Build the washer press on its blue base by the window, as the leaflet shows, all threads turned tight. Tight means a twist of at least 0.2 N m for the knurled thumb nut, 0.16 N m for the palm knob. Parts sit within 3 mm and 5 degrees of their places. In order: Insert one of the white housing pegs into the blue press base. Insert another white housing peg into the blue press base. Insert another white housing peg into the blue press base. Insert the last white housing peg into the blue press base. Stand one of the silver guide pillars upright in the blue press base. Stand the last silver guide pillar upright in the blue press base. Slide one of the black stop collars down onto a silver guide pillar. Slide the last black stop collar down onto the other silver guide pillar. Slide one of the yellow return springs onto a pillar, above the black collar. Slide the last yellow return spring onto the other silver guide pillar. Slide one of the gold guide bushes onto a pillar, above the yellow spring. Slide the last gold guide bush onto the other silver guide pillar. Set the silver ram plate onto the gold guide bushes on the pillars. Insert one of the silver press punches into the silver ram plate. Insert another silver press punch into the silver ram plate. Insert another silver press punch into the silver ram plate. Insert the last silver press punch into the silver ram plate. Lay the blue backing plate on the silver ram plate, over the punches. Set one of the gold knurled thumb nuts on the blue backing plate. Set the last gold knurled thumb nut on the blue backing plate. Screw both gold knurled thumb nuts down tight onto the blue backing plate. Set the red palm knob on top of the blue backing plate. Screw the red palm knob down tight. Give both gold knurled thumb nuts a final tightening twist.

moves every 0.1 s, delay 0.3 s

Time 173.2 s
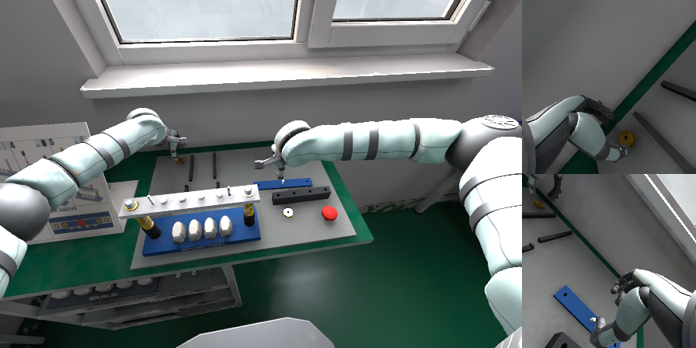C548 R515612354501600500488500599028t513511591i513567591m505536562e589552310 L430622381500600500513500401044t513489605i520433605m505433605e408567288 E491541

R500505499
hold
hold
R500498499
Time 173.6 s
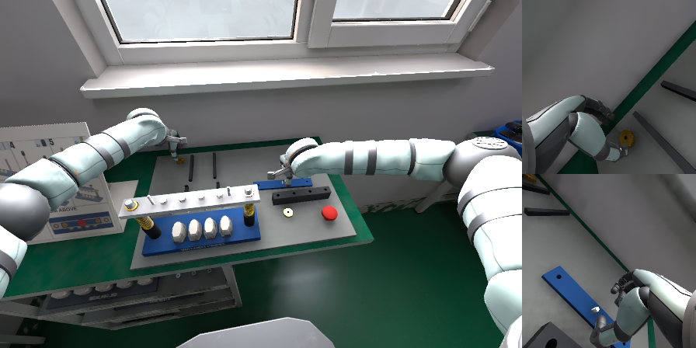C548 R521625357500600500489500599027t513512590i513567591m505536563e591559308 L430622381500600500513500401044t513489605i520433605m505433605e408567288 E491541

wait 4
R499498498
hold
R499498499
hold
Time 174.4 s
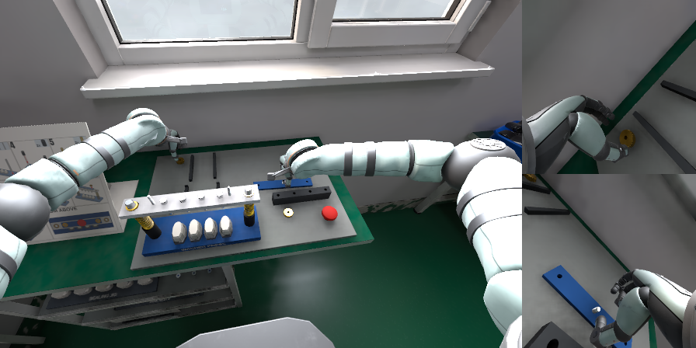C548 R521625357500600500489500599027t513512590i513567591m505536563e591559308 L430622381500600500513500401044t513489605i520433605m505433605e408567288 E491541

hold
R500502499
R500507498
R500513497
R500518498
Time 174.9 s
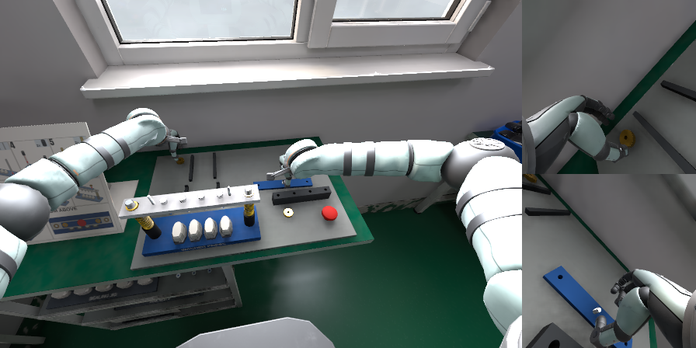C548 R520625357500600500489500599027t513512590i513567591m505536563e591559308 L430622381500600500513500401044t513489605i520433605m505433605e408567288 E491541

R500517498
R499512498t501500500
R500506498
R500503497t500500501m500500501
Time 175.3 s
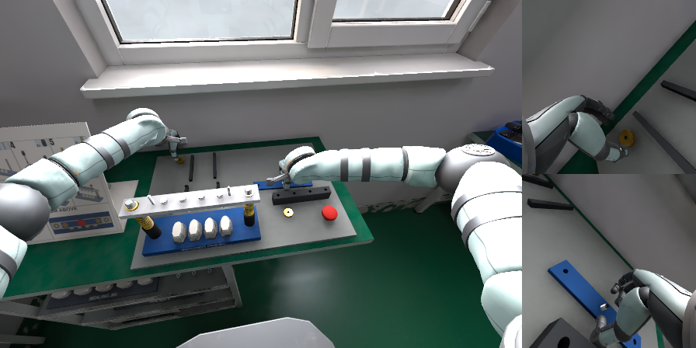C548 R520631357500600500489500599027t513512590i513567591m505536563e590563308 L430622381500600500513500401044t513489605i520433605m505433605e408567288 E491541

hold
hold
hold
R500501499t500499500
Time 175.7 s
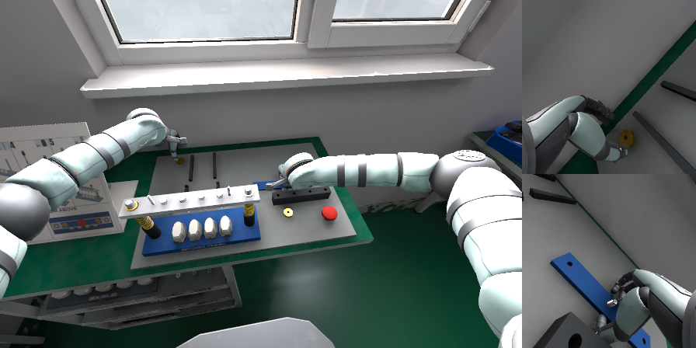C548 R520635357500600500489500599027t514512590i513567591m505537563e589565308 L430622381500600500513500401044t513489605i520433605m505433605e408567288 E491541

R500502499
hold
hold
hold
Ri500500501
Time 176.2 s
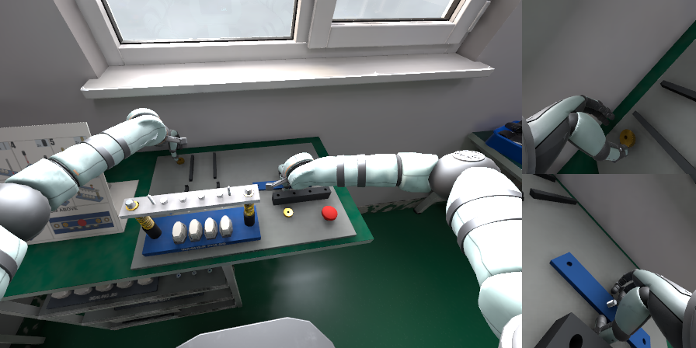C548 R520635357500600500489500599027t513512591i513567591m505537563e589566308 L430622381500600500513500401044t513489605i520433605m505433605e408567288 E491541

Rt499499500
hold
hold
Rt500504500i500495501
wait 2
R500502498499500499500t500498500i500495500
hold
R500502497
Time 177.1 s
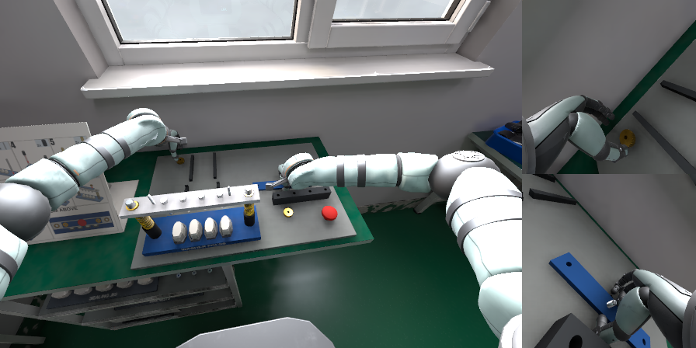C548 R520635357500600501489499599024t513514590i513565591m505537563e589566308 L430622381500600500513500401044t513489605i520433605m505433605e408567288 E491541

Ri500495500
hold
Ri500495500
Ri500496501
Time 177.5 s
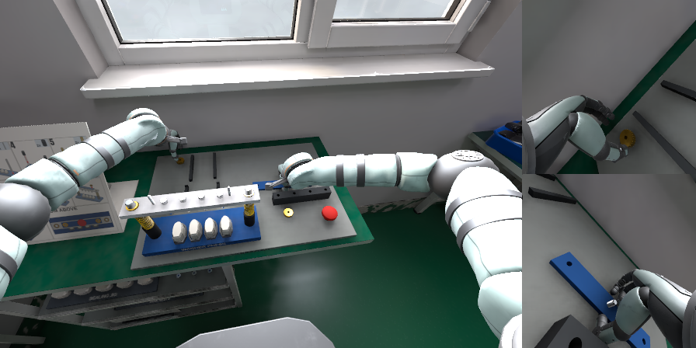C548 R520635357500600500489500599024t513514590i514563591m505537563e589566308 L430622381500600500513500401044t513489605i520433605m505433605e408567288 E491541

Ri500496501
Ri500496501
Ri500495500
hold
Ri500500501
Rt501503500i501497499m500500499
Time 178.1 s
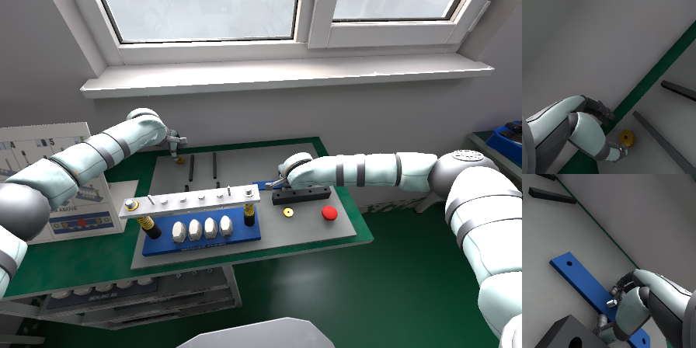C548 R520635357500600500489500599021t513513590i514558591m505537563e589565308 L430622381500600500513500401044t513489605i520433605m505433605e408567288 E491541

Rt501508499i501492497m500500497
Rt501511498i502489496
Rm500500497
Rt501511497i502487495m500500497
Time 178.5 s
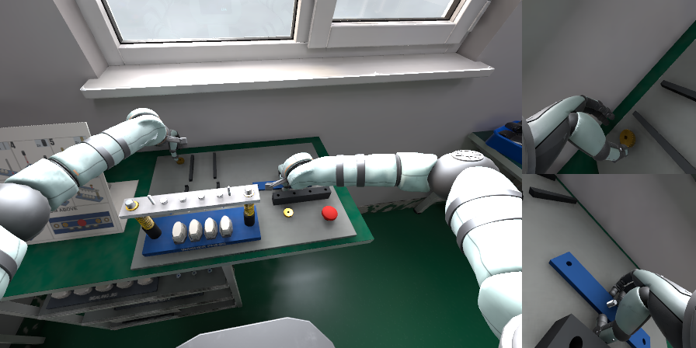C548 R520635357500600500489500599019t513515590i515556591m505537562e589566308 L430622381500600500513500401044t513489605i520433605m505433605e408567288 E491541

R500500499
R500497500t501510497i502487495m500500497
R500493500
R500487499
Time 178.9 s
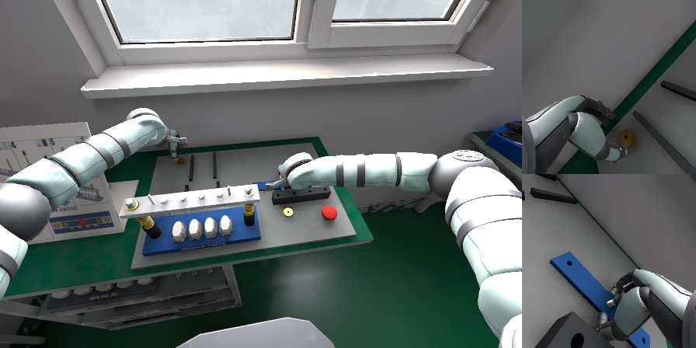C548 R520635357500600500489500599017t513517591i514557591m505537558e589566308 L430622381500600500513500401044t513489605i520433605m505433605e408567288 E491541

R500484499m500500498
R500487498
R500491498
R500494499i503486493m500501498
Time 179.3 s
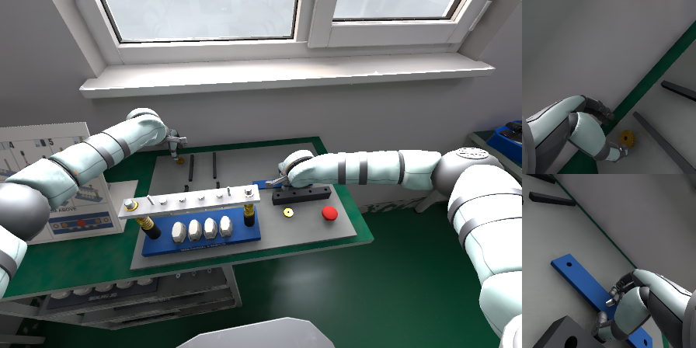C548 R520632356500600500489501599017t514517592i514557592m505537556e590564307 L430622381500600500513500401044t513489605i520433605m505433605e408567287 E491541

hold
hold
hold
R499494499
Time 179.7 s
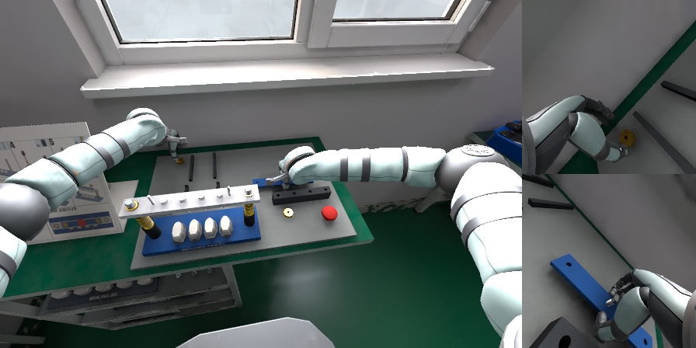C548 R520630356501600500489500599017t514517592i515557592m505537553e590562308 L430622381500600500513500401044t513489605i520433605m505433605e408567288 E491541

R499489498
R499481498
R499473498e501484503
R493465494e498480504
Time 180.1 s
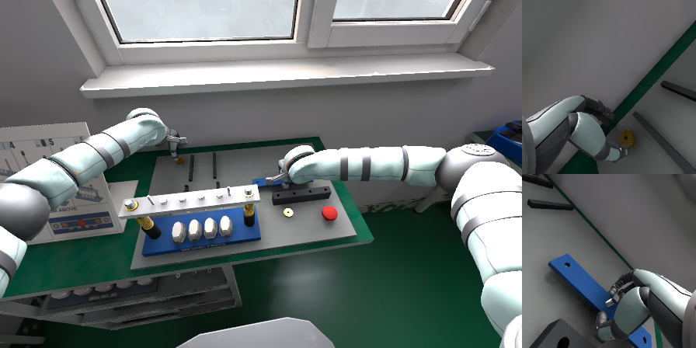C548 R520629356500600500489500599017t514517592i515557592m505538553e590562308 L430622381500600500513500401044t513489605i520433605m505433605e408567287 E491541

R485459488e494479505
R475455481500499500500e486477508
R467454475e479476510
R462456471500499500500e472476511
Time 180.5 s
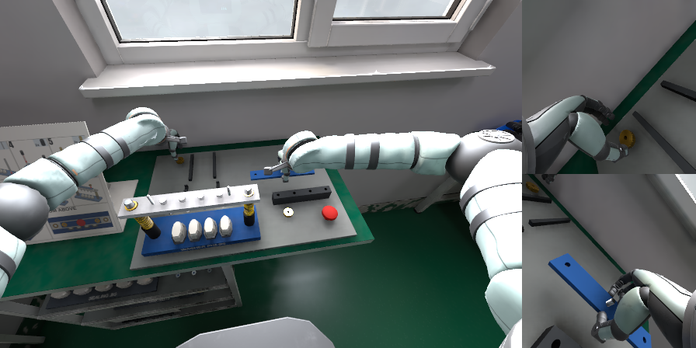C548 R518616355500600500489500599017t514517592i516557592m505538553e591556308 L430622381500600500513500401044t513489605i520433605m505433605e408567287 E491541

R459458469500499500500e466475511
R457462468e461475510
R456464467499499500500e457473507
R455466466500498500500e454473503
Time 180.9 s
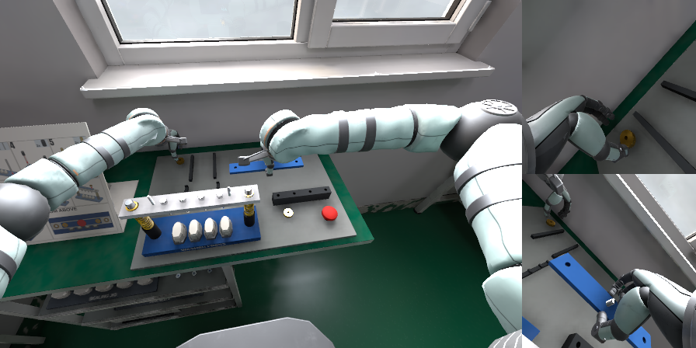C548 R504598344500600500487500599017t514517592i516557592m505538553e583545312 L430622381500600500513500401044t513489605i520433605m505433605e408567288 E491541

R454470465500498500500e450473499
R453476464e450477496
R455483465500499500500
R463495472
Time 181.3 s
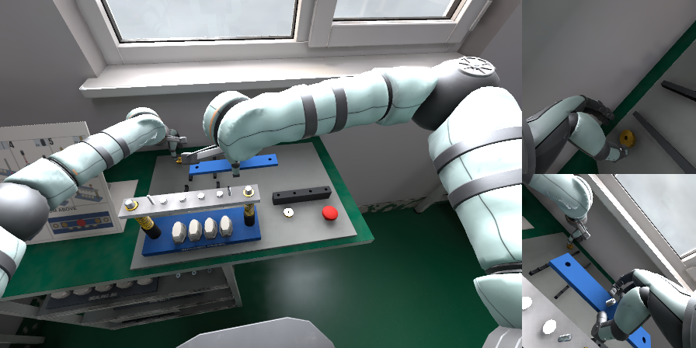C548 R484583330500600500485500599017t514517592i516557592m505538553e564533315 L430622381500600500513500401044t513489605i520433605m505433605e408567287 E491541

R474507479500499501500
R486510488
R496509495
R501504498
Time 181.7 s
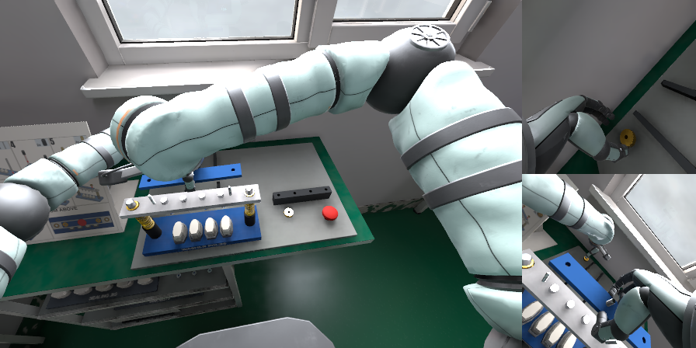C548 R466580317501600500484500599017t514517592i516557592m505538553e543524312 L430622381500600500513500401044t513489605i520433605m505433605e409567288 E491541

R502500499
hold
hold
hold
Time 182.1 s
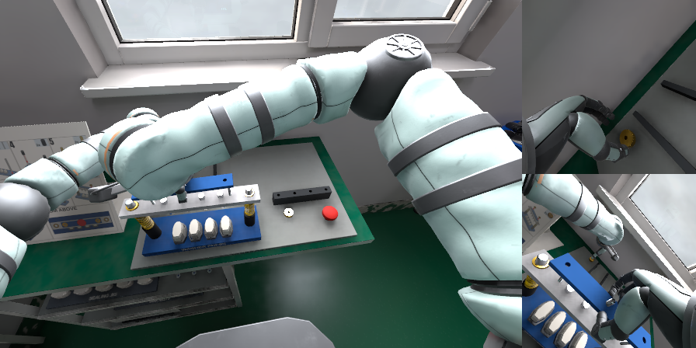C548 R463584314500600500484500599017t514517592i516557592m505538553e538526312 L430622381500600500513500401044t513489605i520433605m505433605e409567288 E491541

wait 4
R502497498
hold
R502497499
hold
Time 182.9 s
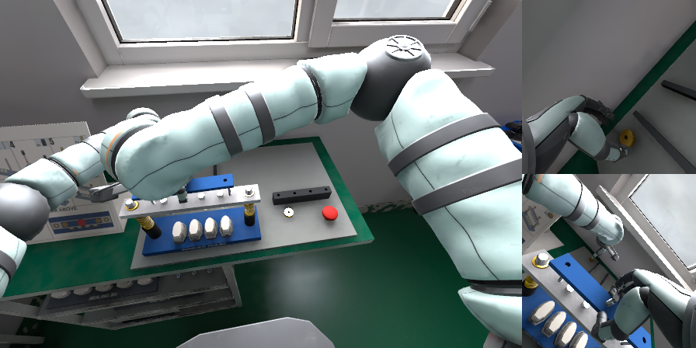C548 R463584315500600500484500599017t514517592i516557592m505538553e538527312 L430622381500600500513500401044t513489605i520433605m505433605e409567288 E491541

hold
R502499500495500500500
R503501502490500500500
R504503503486500501500
R503503504485500501500
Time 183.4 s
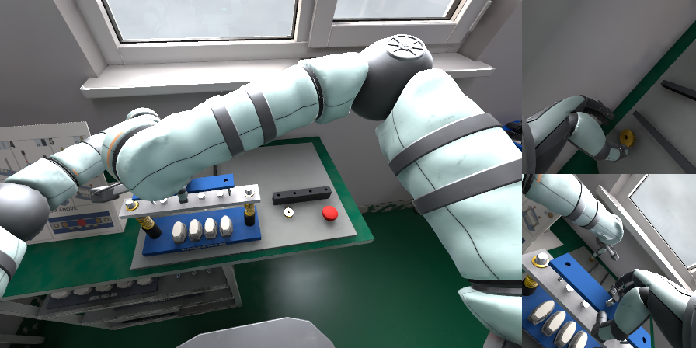C548 R464584315500600500484500599017t514517592i516557592m505538553e538526312 L430622381500600500513500401044t513489605i520433605m505433605e409567288 E491541

R503504502489500501500
R502503499
R502501497499500500500t499510496i501487494
R501500496501500500500
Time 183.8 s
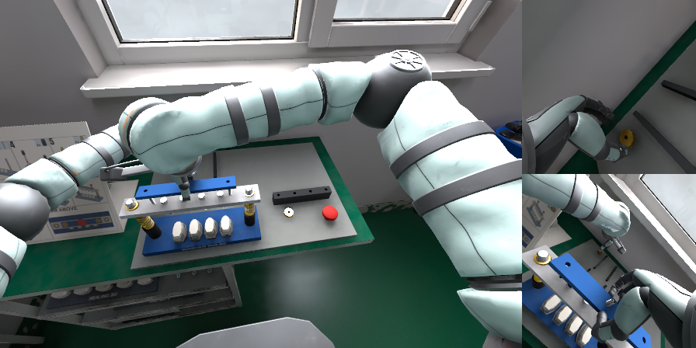C548 R464586315500598481484519597017t514517592i516557592m505538553e542531314 L430622381500600500513500401044t513489605i520433605m505433605e408567288 E491541

R501499496505500501500
R502498497509500502500e499502500
R502499497512500502500
R501500498513500502500
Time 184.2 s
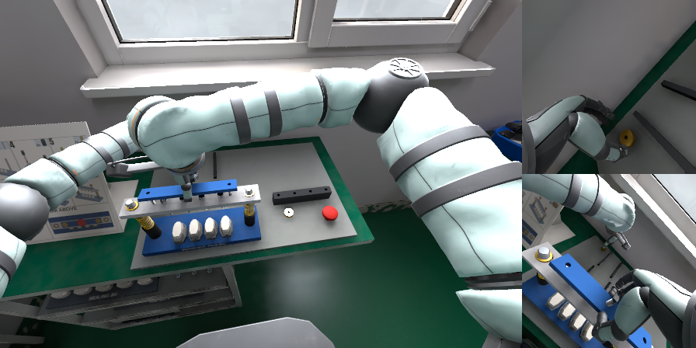C548 R465588315499597477484523596017t513518592i514557593m505538553e543533314 L430622381500600500513500401044t513489605i520433605m505433605e408567288 E491541

R501499499510500502500
R501498499506500501500
hold
hold
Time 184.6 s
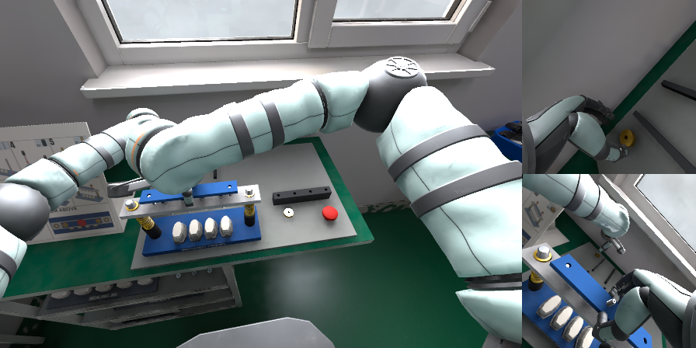C548 R465589315496600493483506598017t513518592i514557593m505538553e542533314 L430622381500600500513500401044t513489605i520433605m505433605e409567288 E491541

hold
hold
hold
R502500499
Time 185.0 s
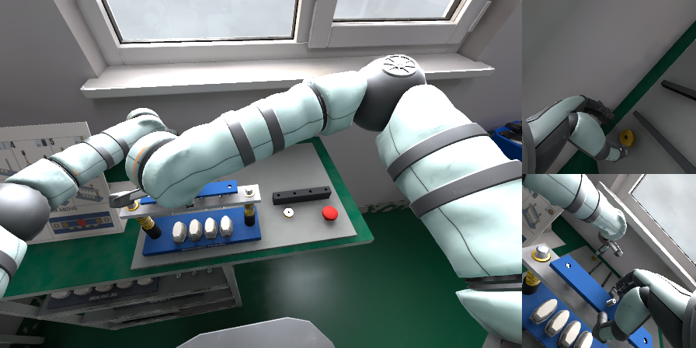C548 R465589315495600499483501599017t513518592i514557593m505538553e541532314 L430622381500600500513500401044t513489605i520433605m505433605e409567288 E491541

R502504499
R501505498
R501504499
hold
hold
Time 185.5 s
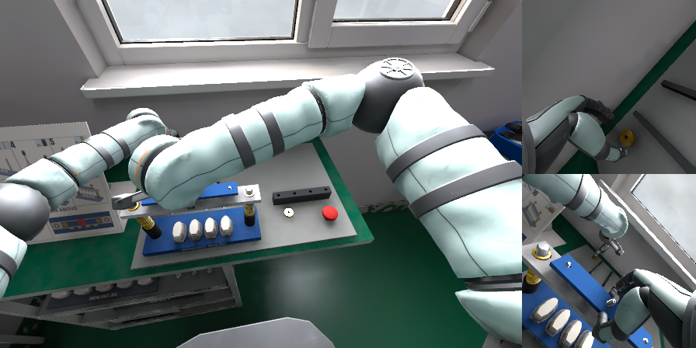C548 R465591315496600498483501599017t513518592i514557593m505538553e541533314 L430622381500600500513500401044t513489605i520433605m505433605e409567288 E491541

hold
R501498498
hold
hold
